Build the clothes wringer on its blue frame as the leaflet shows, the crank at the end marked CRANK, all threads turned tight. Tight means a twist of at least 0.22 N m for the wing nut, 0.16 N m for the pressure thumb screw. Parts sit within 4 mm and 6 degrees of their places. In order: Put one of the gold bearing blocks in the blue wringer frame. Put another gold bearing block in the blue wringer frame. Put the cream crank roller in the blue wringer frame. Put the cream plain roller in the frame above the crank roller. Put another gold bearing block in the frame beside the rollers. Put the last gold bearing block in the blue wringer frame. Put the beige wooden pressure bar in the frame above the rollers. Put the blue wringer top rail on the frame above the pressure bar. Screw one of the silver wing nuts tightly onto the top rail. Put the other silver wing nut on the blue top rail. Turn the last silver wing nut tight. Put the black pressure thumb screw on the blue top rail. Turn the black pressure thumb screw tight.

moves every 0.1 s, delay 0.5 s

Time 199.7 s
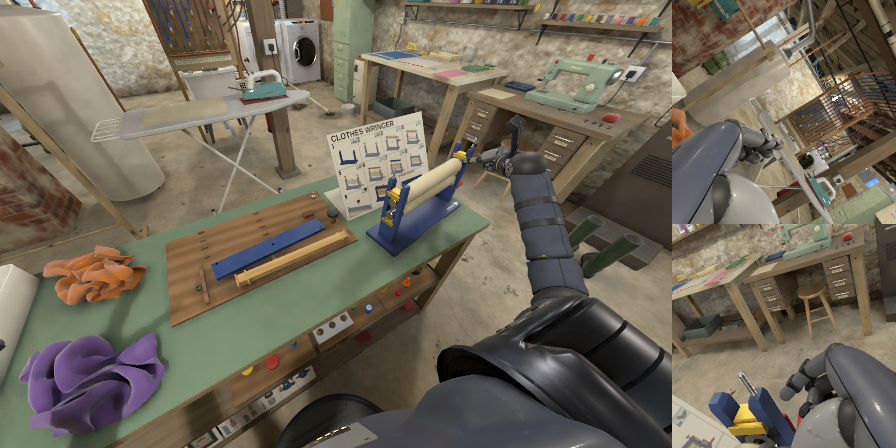C546 R611593413459553574587498550026t515518625i515575625m507544573r490541563l478539556e606604293 L385574275536483592593503464096t515512623i521394624m504394625r487393622l472396602e439630176 E474546

Rt500477500i504523500m498525542r499507538l501501527
Rt500473498i505525498m498549545r496543554l497525547
Ri505517498m499558530r498566543l492560540
Rm500536510r499552520l492563518
Rt500497499i501502499m500520500r501526501l496539499
Rm500508499r500512498l500516493
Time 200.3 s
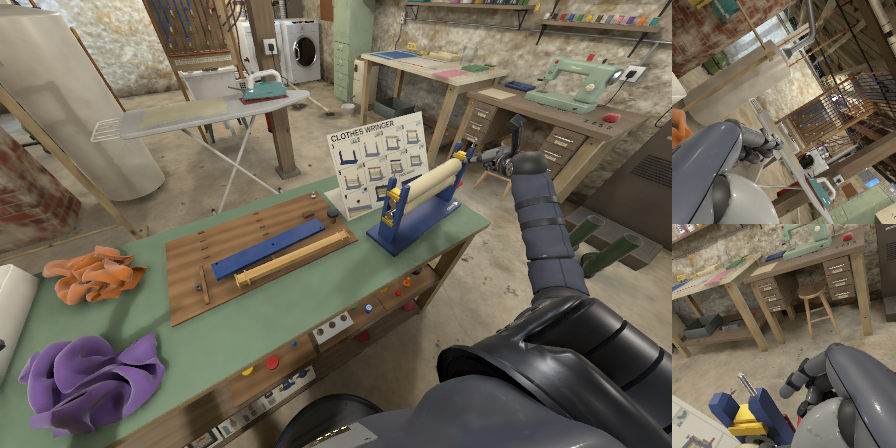C546 R611593413459553574587498550036t515512626i516584627m506543587r490538572l479537562e606604293 L385574275536483592593503464096t515512623i521394624m504394625r487393622l472396602e439630176 E474546

Rl500506497
Rr500506499
Rl500502499
hold
hold
